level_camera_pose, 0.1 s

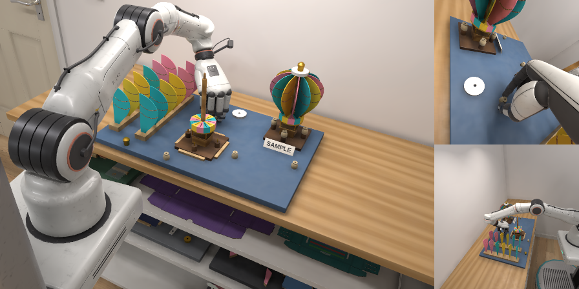R 38 717 1153, 1 100 1, 40 0 -92, 5, tips 21 46 176, 23 83 178, 9 62 103, -14 57 91, -30 56 83. Base. Camera 1613, 3 59 81, 100 -5 0
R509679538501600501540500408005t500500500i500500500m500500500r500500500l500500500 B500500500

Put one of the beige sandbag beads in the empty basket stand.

R509678538501600501540500408000t501509498i501492498m500500495r500500496l501501496
